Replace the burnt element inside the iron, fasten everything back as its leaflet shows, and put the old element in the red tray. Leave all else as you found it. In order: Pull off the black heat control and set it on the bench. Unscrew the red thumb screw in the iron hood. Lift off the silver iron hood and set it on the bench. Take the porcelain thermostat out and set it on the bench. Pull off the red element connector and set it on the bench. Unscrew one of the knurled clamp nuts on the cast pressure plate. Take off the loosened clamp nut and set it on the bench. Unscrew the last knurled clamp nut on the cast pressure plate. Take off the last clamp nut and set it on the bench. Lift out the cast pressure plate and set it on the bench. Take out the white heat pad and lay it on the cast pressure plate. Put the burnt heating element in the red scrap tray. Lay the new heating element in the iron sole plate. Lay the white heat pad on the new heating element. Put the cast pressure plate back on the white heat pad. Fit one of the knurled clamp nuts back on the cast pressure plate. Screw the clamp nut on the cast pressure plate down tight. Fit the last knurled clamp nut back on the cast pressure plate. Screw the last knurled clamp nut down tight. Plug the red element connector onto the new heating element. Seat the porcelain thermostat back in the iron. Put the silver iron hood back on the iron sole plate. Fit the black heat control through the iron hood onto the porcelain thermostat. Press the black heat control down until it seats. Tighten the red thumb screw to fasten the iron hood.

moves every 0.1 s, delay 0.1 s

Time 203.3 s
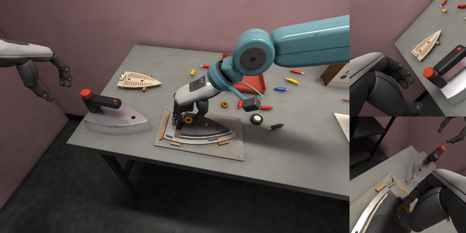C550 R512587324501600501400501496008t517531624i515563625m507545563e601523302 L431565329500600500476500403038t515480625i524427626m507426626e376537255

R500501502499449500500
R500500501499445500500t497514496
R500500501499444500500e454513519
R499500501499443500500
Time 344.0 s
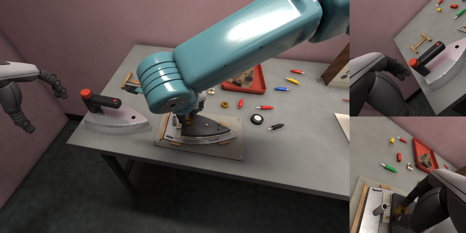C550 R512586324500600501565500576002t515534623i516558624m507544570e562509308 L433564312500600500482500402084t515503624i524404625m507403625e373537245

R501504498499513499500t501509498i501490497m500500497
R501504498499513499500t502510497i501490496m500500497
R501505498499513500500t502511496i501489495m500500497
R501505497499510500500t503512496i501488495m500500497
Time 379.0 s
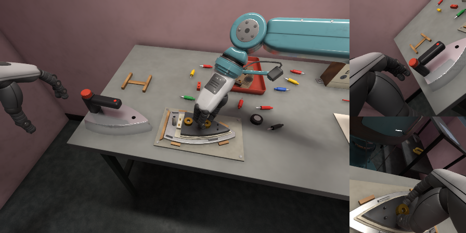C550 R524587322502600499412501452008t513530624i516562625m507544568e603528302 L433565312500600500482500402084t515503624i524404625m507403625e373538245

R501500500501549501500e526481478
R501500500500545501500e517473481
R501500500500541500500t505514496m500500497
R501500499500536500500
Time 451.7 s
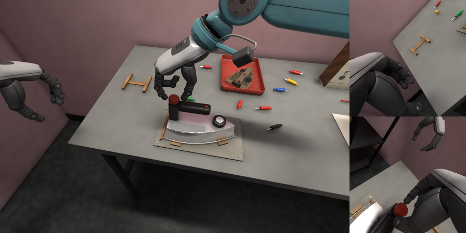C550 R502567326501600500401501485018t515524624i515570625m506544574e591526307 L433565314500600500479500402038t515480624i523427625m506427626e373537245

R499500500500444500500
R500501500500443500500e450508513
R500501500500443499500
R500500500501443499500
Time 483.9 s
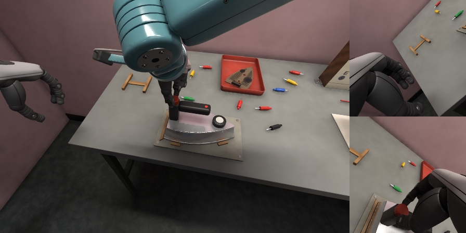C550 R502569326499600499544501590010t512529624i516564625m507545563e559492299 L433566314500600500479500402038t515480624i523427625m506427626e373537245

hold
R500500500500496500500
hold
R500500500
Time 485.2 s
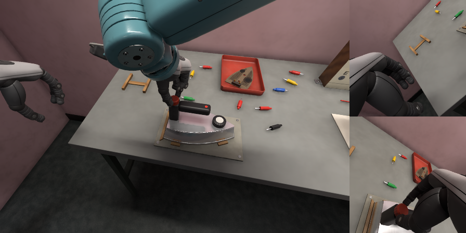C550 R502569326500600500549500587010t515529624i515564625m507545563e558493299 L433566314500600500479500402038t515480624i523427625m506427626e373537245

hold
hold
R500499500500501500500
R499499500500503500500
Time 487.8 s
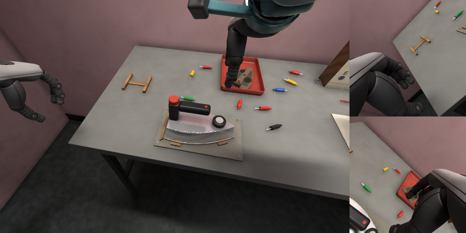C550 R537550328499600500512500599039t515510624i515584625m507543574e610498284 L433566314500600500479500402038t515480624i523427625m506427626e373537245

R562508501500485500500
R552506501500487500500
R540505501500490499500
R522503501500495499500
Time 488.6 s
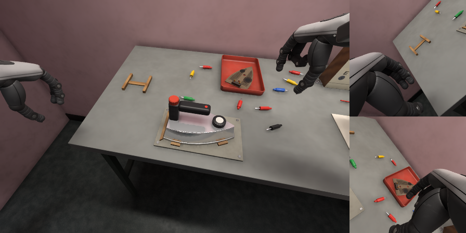C550 R565554328500600500488500599039t515509624i515584625m507543574e631517268 L433566314500600500479500402038t515480624i523427625m506427626e373537245

hold
hold
hold
hold
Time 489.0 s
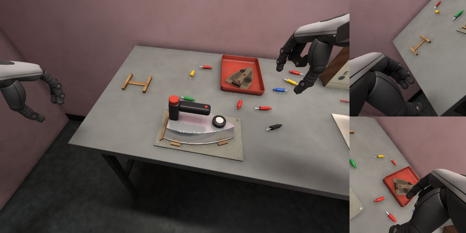C550 R565554328500600500488500599039t515509624i515584625m507543574e631517268 L433566314500600500479500402038t515480624i523427625m506427626e373537245

hold
hold
hold
hold
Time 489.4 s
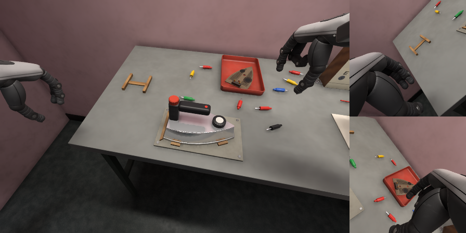C550 R565554328500600500489500599039t515509624i515584625m507543574e631517268 L433566314500600500479500402038t515480624i523427625m506427626e373537245

done
